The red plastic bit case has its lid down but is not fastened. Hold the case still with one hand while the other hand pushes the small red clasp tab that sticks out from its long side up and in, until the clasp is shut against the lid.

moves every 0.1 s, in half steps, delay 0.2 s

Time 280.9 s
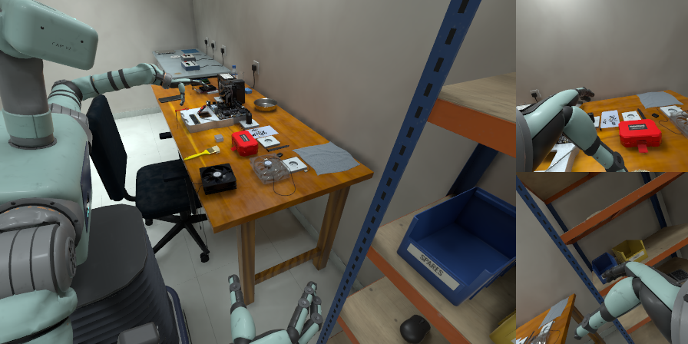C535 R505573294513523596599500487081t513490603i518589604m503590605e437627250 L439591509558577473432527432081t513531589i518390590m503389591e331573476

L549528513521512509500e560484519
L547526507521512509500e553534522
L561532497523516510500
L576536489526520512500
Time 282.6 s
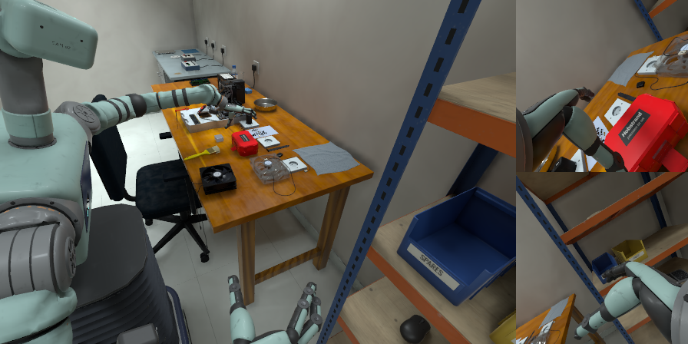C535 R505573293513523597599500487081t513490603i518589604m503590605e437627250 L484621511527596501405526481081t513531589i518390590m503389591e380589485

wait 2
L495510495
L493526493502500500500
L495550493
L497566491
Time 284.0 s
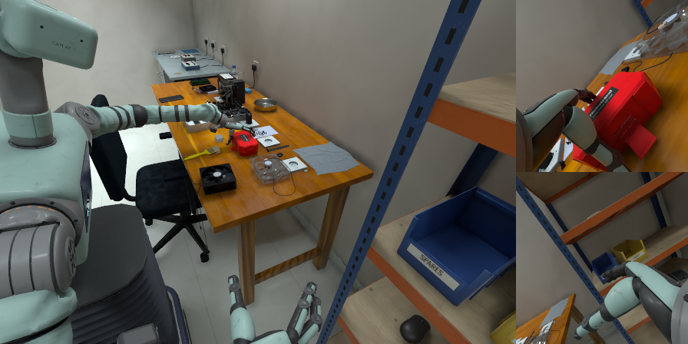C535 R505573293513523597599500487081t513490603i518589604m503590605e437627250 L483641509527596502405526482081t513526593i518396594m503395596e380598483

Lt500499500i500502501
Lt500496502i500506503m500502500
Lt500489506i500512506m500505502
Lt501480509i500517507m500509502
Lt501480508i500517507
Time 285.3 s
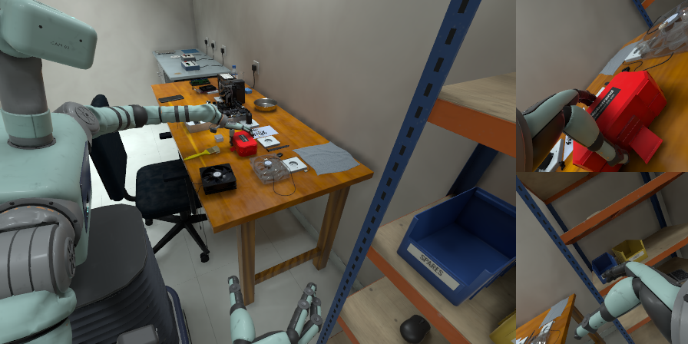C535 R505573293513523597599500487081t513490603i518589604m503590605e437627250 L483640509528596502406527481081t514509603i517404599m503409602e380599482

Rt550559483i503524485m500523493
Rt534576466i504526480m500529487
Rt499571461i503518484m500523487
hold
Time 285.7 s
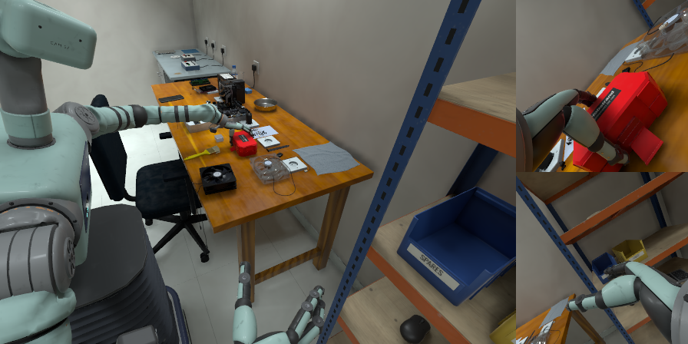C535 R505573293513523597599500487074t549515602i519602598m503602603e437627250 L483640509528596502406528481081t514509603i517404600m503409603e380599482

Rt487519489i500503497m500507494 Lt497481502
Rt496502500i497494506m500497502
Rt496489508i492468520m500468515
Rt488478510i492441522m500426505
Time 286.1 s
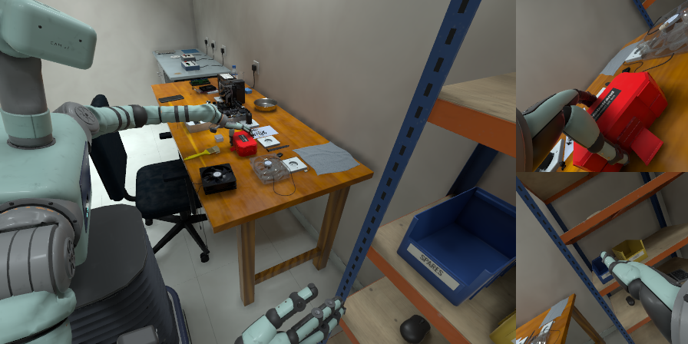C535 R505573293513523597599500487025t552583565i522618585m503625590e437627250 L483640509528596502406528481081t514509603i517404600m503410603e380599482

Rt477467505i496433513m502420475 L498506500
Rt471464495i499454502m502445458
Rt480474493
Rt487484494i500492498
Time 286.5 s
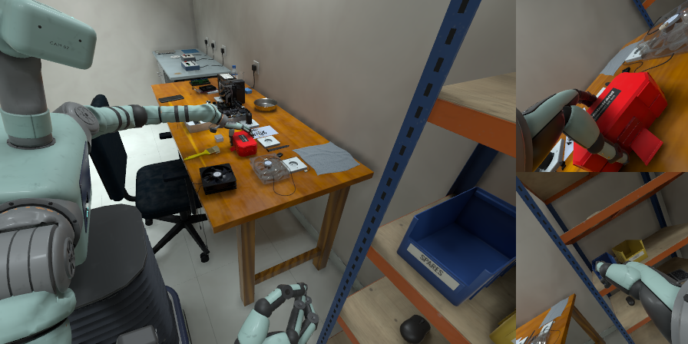C535 R505573293513523597599500487000t540565575i513567608m503557597e437627250 L483640509528596502406528481081t513509603i517404600m503409603e380599482

Rt495495498i501497499 Lt497483502i500524506m501507501
R499498506t498498500 L498504500
R506500527t499499499i500499500 L498498500
R512500552 L500486500
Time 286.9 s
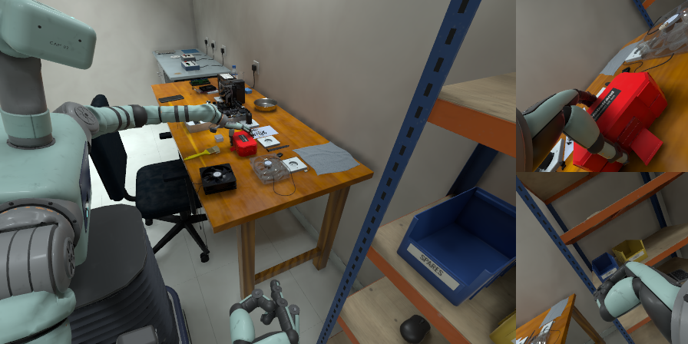C535 R505573293513523597599500487000t520538568i514542605m505537563e437627250 L483640509528596502406528481081t513509603i517404600m503409603e380599482

R517504577500498498500 L503470496
R520508594499498494500t499500500i500499500e543516535 L505452493
R519512598500496490500i500499500e544520543 L510440487500498500500t500477503i499523506m500515502
R517514598500494490500e539520546 L517432482500494498500t502472503i499528506
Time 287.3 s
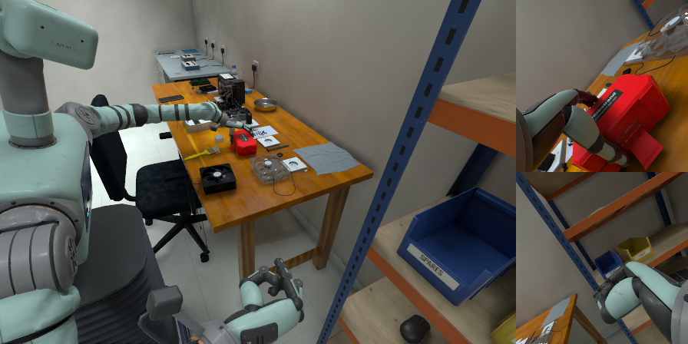C535 R508574305512523597599500487000t519537567i514541605m505537563e441628253 L484638509527596502405527481081t511509603i518407602m504410604e380597483

R515516599498494488500 L523432479500488500500
R515520599498494486500 L528438474500486500500t504471503
R513524599498492484500 L533444469500484500500
R513524599499492482500e522526568 L535448467500482500500t505471504i498526505
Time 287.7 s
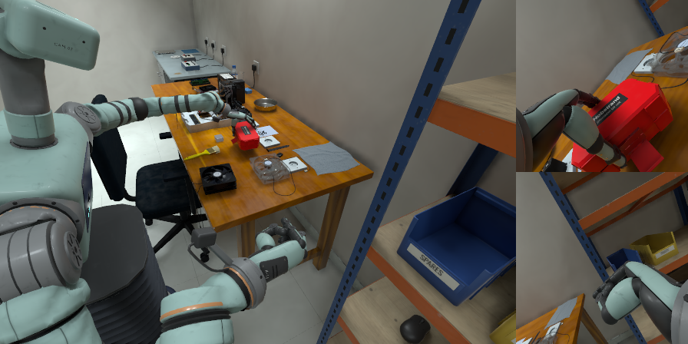C535 R513578327510523597599492491000t518537567i515539604m505537563e450632263 L488625506526596503406527477081t509510603i519409603m504412605e382591484

R513524599499492482500e519526574 L538450465500480498500
R511526599499490482500e516522569 L540452462500480498500
R511528599497490479500e512518567 L541456460500478500500t504470504i498525505m500512501
R511528599497490479500e510514566 L543458458502478500500
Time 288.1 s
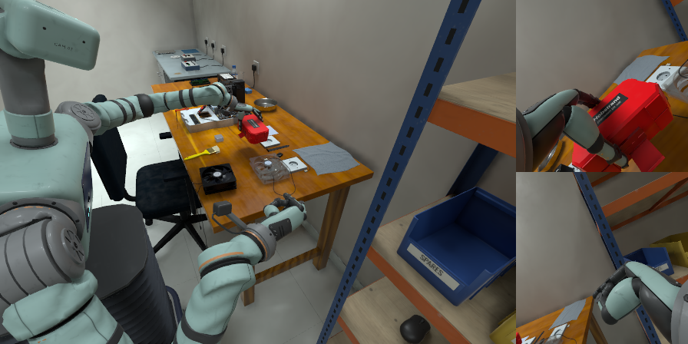C535 R516584350507523597598479498000t518537567i515539604m505537563e455637276 L496614499526596507411527464081t511511603i518409604m504412605e390588484

R511528599499490482500 L543462458502478500500
R512528597499492482500 L543464456500478500500
R512528597497492481500 L543468456500478498500
R513526599496492483500 L545468454500478498500
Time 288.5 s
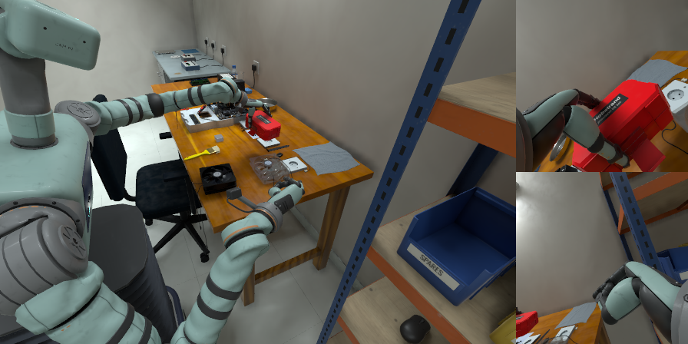C535 R519590372503524597593464506000t518537567i515539604m505537563e458640290 L506606491524596512418527449081t513511603i517410604m503413606e403586480

R515524599498492486500e520492568 L546472452500478500500
R515524599498494486500 L544474452502478500500
R515522599498494488500 L544476450502480500500
R517518600500496490500 L544476448500480498500
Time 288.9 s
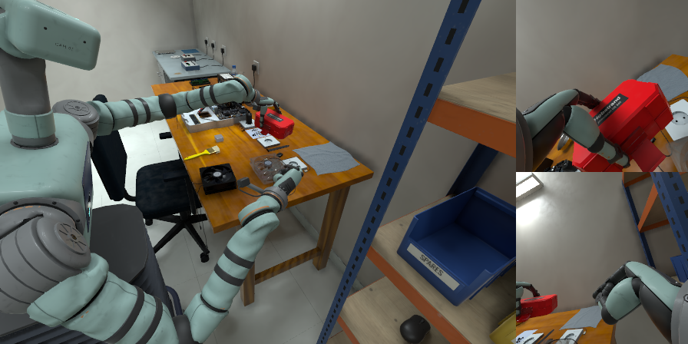C535 R522597394500525597587453513000t518537567i515539604m505537563e462639304 L516600481522596516428527436081t513511603i517410604m503413606e418584471

R519518600499498492500 L542478448500480498500t503469504i499523505m500511500
R519516598499498494500 L540484447502480500500
R519512586e534456558 L534486453502484500500
R515508571 L526490460500488500500
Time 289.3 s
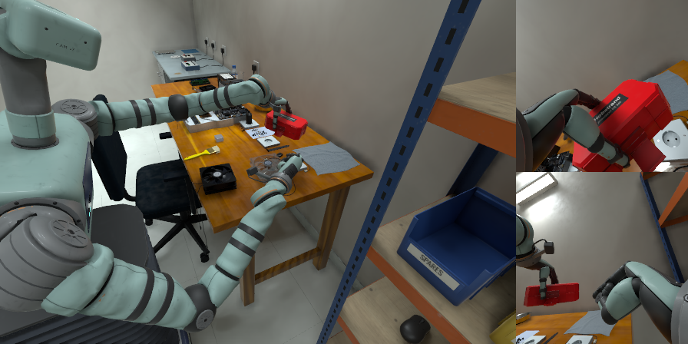C535 R526602417498526597583446516000t518537567i515539604m505537563e468634318 L527596471519596519439527425081t513511603i517410604m503413606e432580458

R512504552 L519492467500492498500
R509502536 L510494475500494498500
R503500519 L502494486
Lt501468504m501511500
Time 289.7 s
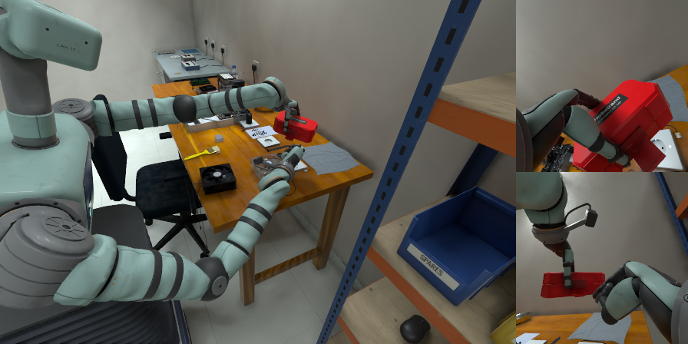C535 R530604433497526597582445517000t518537567i515539604m505537563e473626328 L534594462517596521447527419081t514511603i517410604m502413606e441576445

hold
hold
hold
R496494499
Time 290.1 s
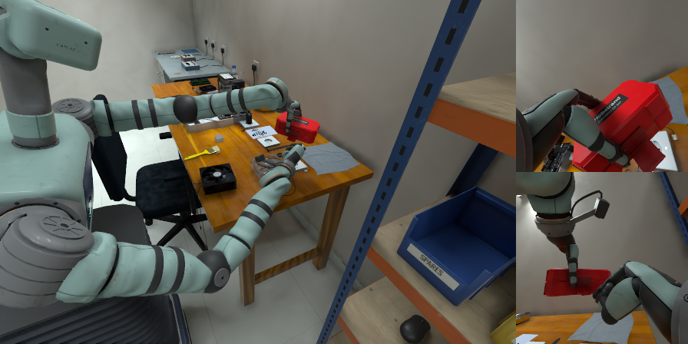C535 R531605436498526597582445517000t518537567i515539604m505537563e473624331 L535594461517596522449527419081t513511603i517410604m502412606e442575443

R494492499
R494492497
hold
hold
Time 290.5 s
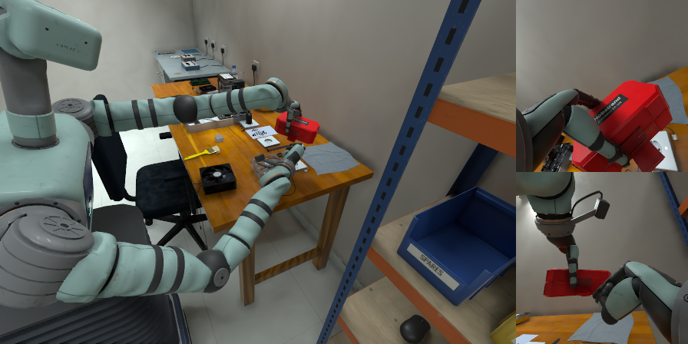C535 R531604436498526596582445517000t518537567i515539604m505537563e473624331 L535594461517596522449527419081t513510603i517409604m502412606e442575443

R491512521
R487526543
R494514538 L494496499
R503496521
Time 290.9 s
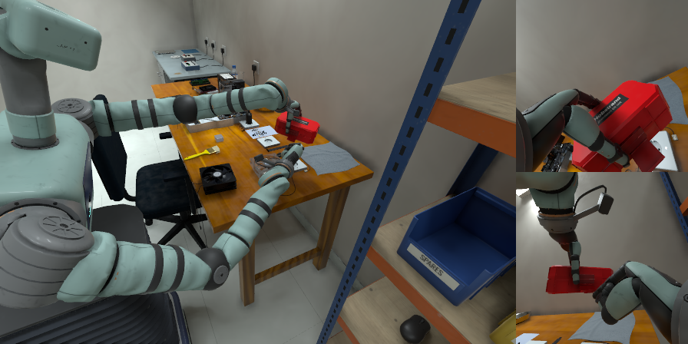C535 R530607439498526596582445517000t518537567i515539604m505537563e473624332 L535594461517596522449527419081t513510603i517409604m502412606e442575443

R503478507
R501468496 Lt501467503i499522505m502512500
R499466494
R498466498
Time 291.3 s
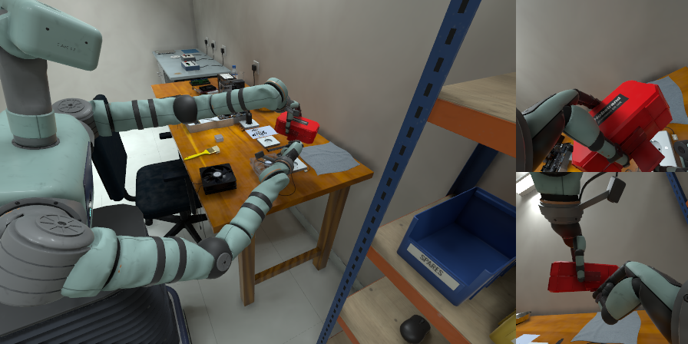C535 R531606444498526596582445517000t518537567i515538604m505537563e474620337 L534594461517596522449527419081t513510603i517409603m502412606e442575444

R500468500
R502472502
R503476507
R503482509
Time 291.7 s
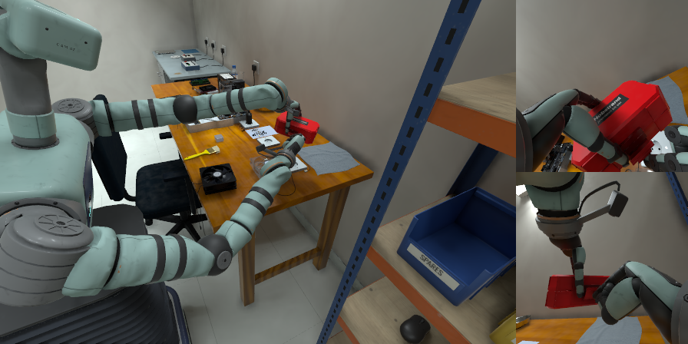C535 R532600444498526596582445517000t518537567i515539604m505537563e474619338 L534594461517596522449527419081t512510603i517409603m503412606e442575444

R501488504i500502501
R498492502i500501500
hold
R494496497 Lt503467503
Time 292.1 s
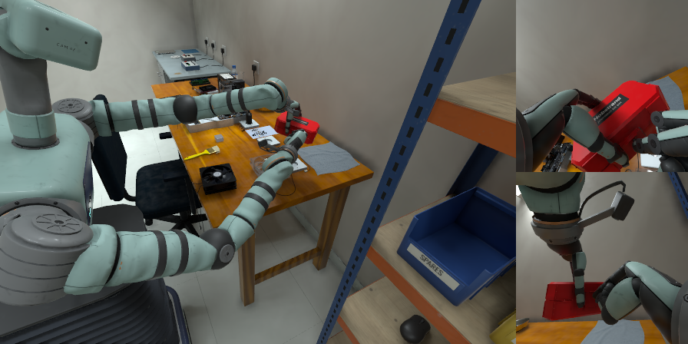C535 R533597445498526596582445517000t518537567i515539604m505537563e476616340 L534594461517596522449527419081t512510603i517409603m503412606e442575444

R487498480i499502501
R481500465i500501501
R484498471
hold
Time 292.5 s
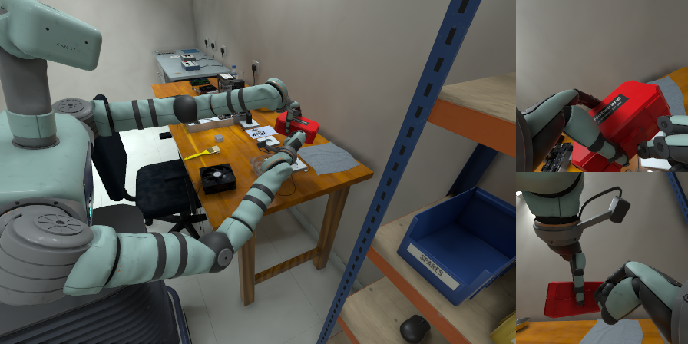C535 R532598443498526596582445517000t518537567i514541605m505537563e475618339 L534594461517596522449527419081t512510603i517409603m503412606e442575444

hold
hold
R491496478 L489494508
R487496455 L479494519498504498500
R481496436 L467498533497510495500e467514556
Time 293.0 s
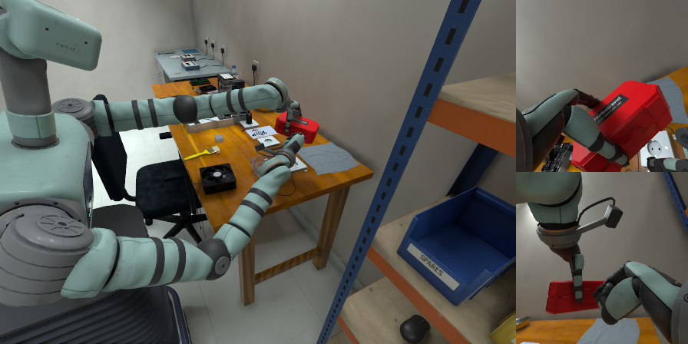C535 R531598441498526596582445517000t518537567i515541605m505537563e473621336 L534594461517596522449527419081t513510603i517409603m503412606e442575444

R478496422 L454500550495514495500e450518573
R476496415 L440506560494522497500e435526583
R479498414502500502500 L433512567494528497500e420530585
R481496414501502506500 L429518568494528497500e411526579
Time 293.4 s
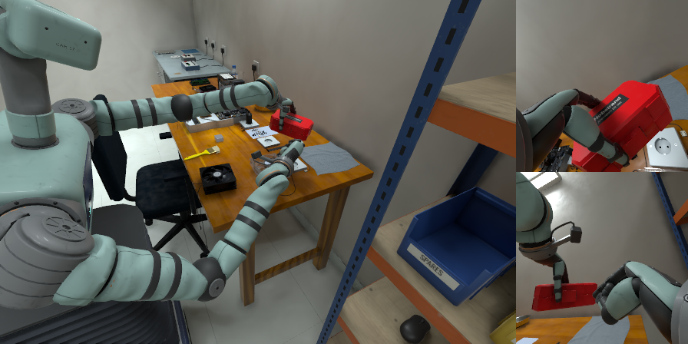C535 R528598427498526596582445516000t518537567i515541605m505537563e470629326 L528595468520596518444527422081t513510603i517409603m503412606e434578456

R482494416501502506500 L427522566494530497500
R483494425501502506500 L428528564495532495500
R488494435501502506500 L430532562495532495500
R491494452501502504500 L430538560495530495500t503466503i498521505
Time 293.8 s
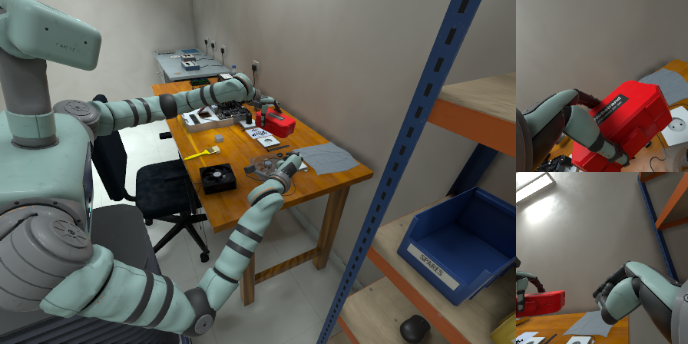C535 R524598409499526597584448515000t518537567i515541605m505537563e466636312 L514600483525596510429526435081t513510603i517409603m503412606e414585474

R493494465501500504500e491506482 L433542556493530495500
R497496481e495502491 L435548553493530493500
Re500498498 L438556549495528493500
R498496498 L442564546497524493500
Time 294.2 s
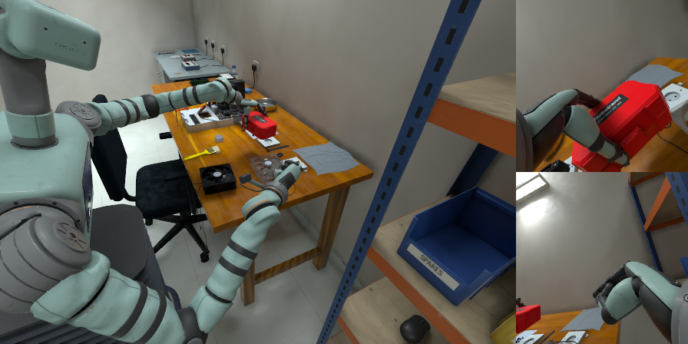C535 R522597398500526597586451513000t518537567i515541605m505537563e463638304 L501608494530596501417526450081t513510603i517409603m503412606e393588483

L450568539499522496500
L464566527498514498500
L477560517500508498500
L485548508
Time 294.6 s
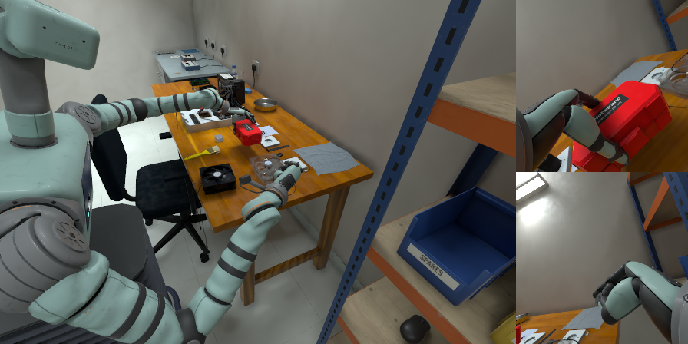C535 R522597397499526597586452513000t518537567i515541605m505537563e463638304 L487624506533594491409529470081t513510603i517409603m503412606e380594484

L492536501
L496522499
L496512497
hold
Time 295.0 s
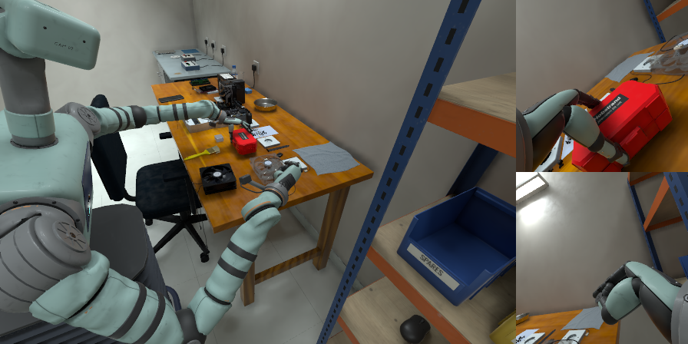C535 R522597397499526597586452513000t518537567i515541605m505537563e463638304 L483636508534594490408530473081t513510603i517409603m503412606e378600482

L498496498
hold
hold
hold
Lt501465503i499520505m501512500
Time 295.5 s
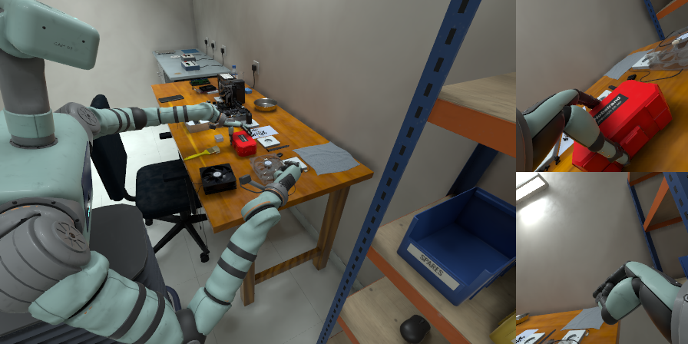C535 R522597397499525597586452513000t518537567i515541605m505537563e463638304 L483638509533594490408530473081t514510603i517409603m503412606e378601482

R501498496
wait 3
Lt500483503i500510503m501506500
Lt500501500i500499500m500501500
L500496498500500500500m500499500
Lt500501500i500498499m500498499
Lt500499500i500498498m500498498
